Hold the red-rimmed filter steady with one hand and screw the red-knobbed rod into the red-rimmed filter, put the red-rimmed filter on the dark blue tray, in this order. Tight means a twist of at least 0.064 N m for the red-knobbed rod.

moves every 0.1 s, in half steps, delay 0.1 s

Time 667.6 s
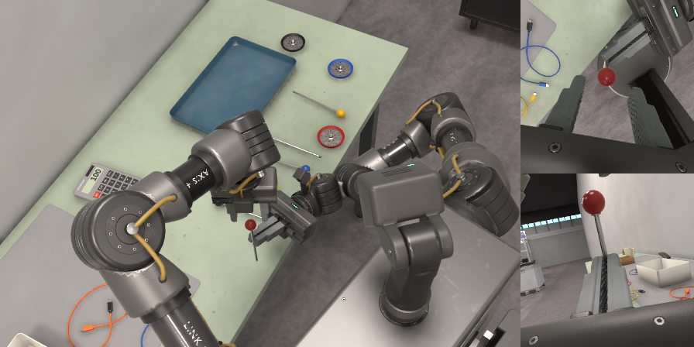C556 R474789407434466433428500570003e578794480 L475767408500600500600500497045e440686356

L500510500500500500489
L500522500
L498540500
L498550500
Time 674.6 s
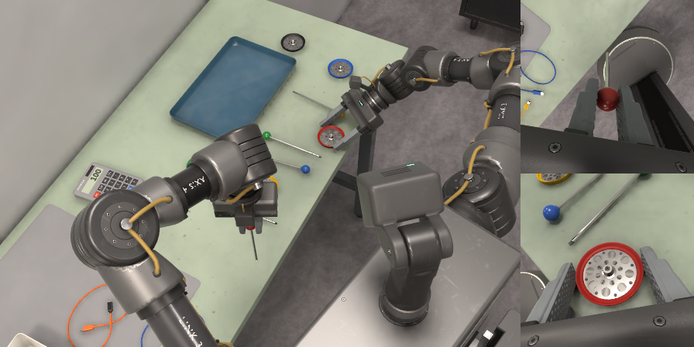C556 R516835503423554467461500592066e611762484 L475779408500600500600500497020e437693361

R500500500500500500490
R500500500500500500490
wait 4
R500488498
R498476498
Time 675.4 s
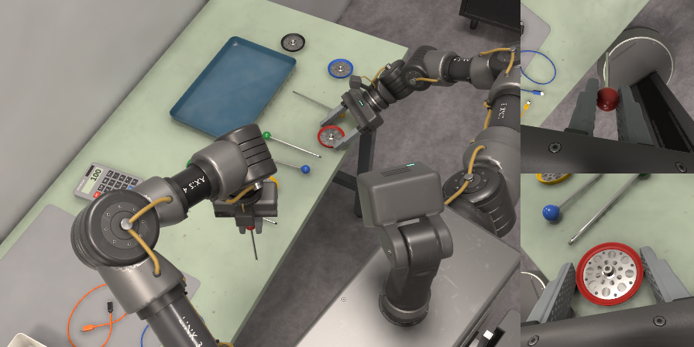C556 R516835503423554467461500592066e611762484 L475779408500600500600500497020e437693361

R496460491500498500500
R491450477500496500500
R480450451500494500500
R470458424500490500500
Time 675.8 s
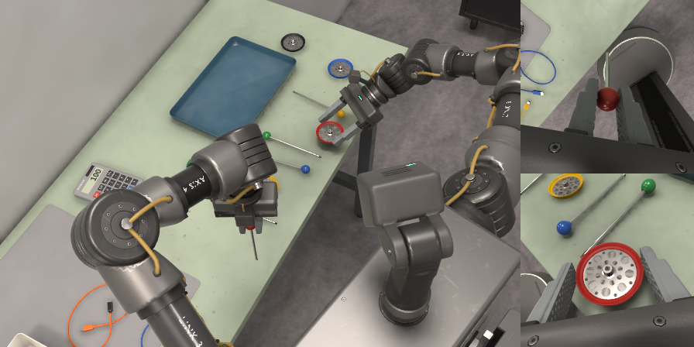C556 R515827500423555467460500592066e613759484 L475779408500600500600500497020e437693361

R458470396500486500500
R451480380500484500500
R447488369498482500500
R447490369498482500500
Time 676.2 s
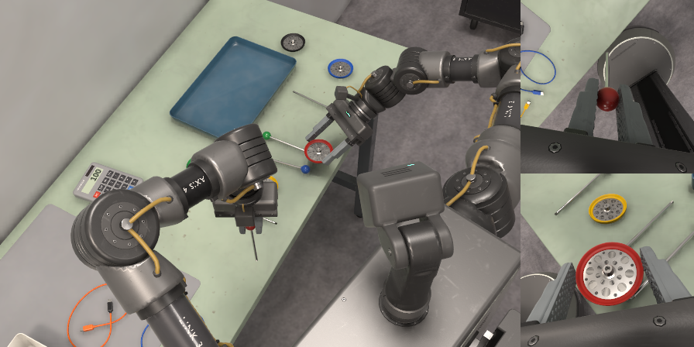C556 R507822480427555460452500588066e613758483 L475779408500600500600500497020e437693361

R447488369500484500500
R447488369500484500500e449516517
R447488369500482500500e438520519
R447488369500482502500e422522520
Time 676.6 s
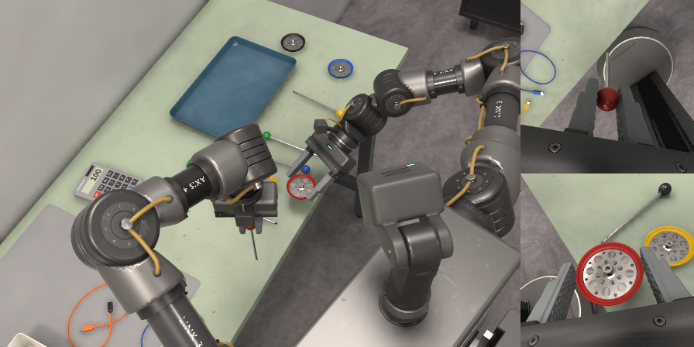C556 R496820454432555452442500582066e606762486 L475779408500600500600500497020e437693361

R448488367498482500500e412528517
R447488369498484500500
R448488376500484500500
R450490384500486500500
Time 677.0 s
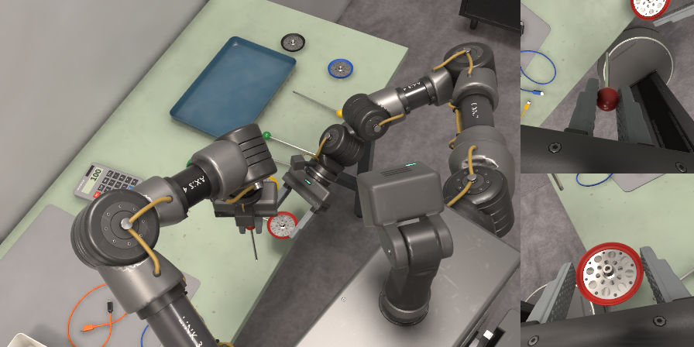C556 R485818428438554443433501574066e589767490 L475779408500600500600500497020e437693361

R452492401500490500500
R456496421500494500500
R464496443500496500500e429510495
R473498463
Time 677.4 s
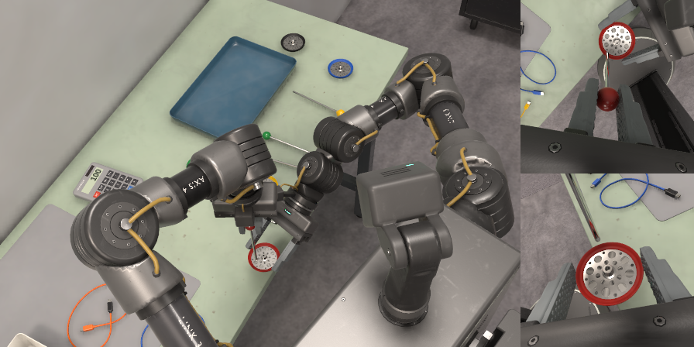C556 R476817410442555440428501569066e568773489 L474779408500600500600500497020e437693361

R485498482
R495500495
hold
hold
L500502498500500500505
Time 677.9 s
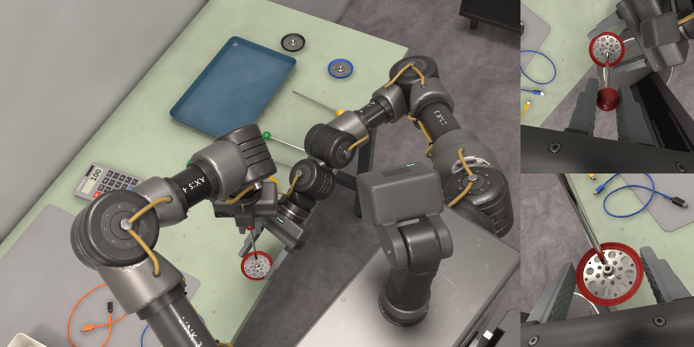C556 R473817406442555439428501569066e561774489 L475779408500600500600500497019e437693361

L498506498
L498512500498500500500
L496514499
L498512500
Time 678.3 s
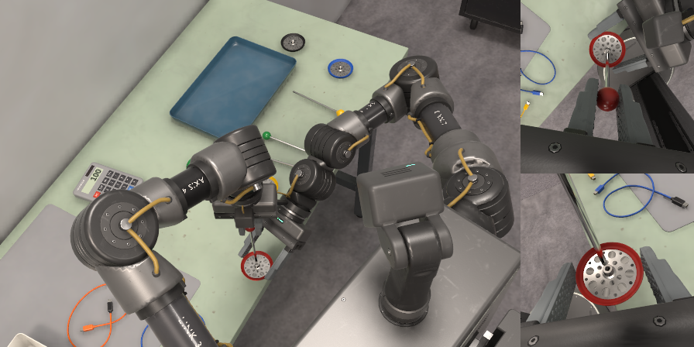C556 R473817406442555439428501569066e561774489 L474780408500600499600500497020e436694361

L498508500
L500508500
L500508500
L500506500
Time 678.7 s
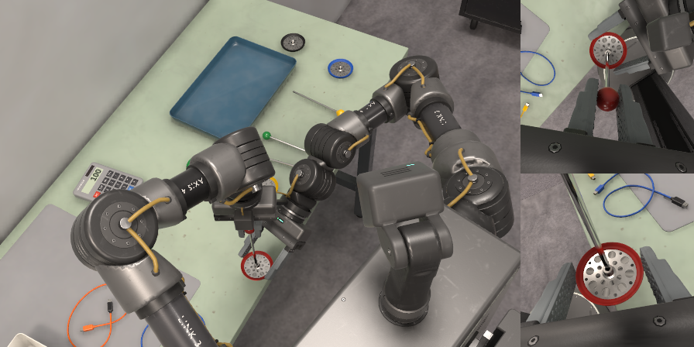C556 R473817406442555439428501569066e561774489 L474782408500600499600500497020e436695362

L500504500
L500504498
hold
hold
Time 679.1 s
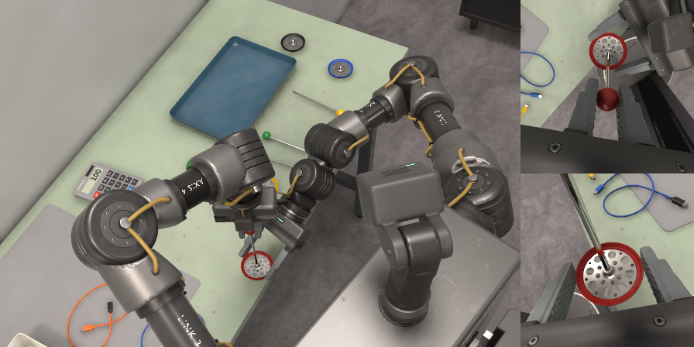C556 R473817406442555439428501569066e561774489 L474783408500600499600500497020e436696362

L500500500
hold
hold
L500500500500550500500e507488495
L500500500500600500500
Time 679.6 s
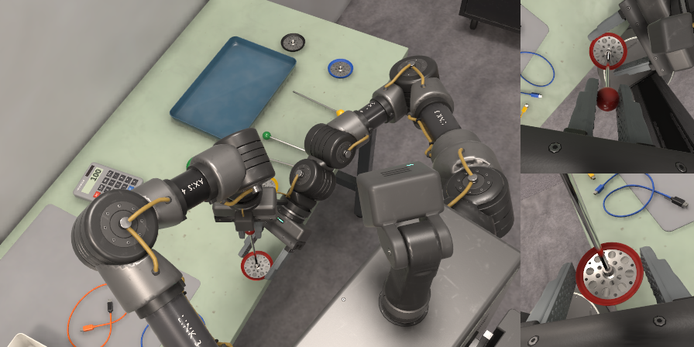C556 R473817406442555439428501569066e561774489 L474783408500600499600500497020e436696362

L500500498502626500500e516476493
L500500498502628500500
L500500500502630500500
L500502500500632500500e518478494
